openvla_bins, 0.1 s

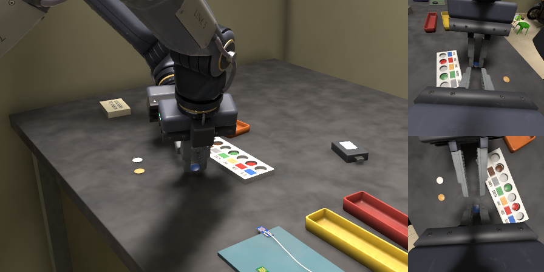R -15 42 832, -6 72 69, 97 -11 20, 15. L -26 14 867, 21 79 -58, -97 11 -20, 22. Camera 393, -3 -92 -40

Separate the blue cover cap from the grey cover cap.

128 129 128 122 129 127 0 128 128 128 128 128 128 51
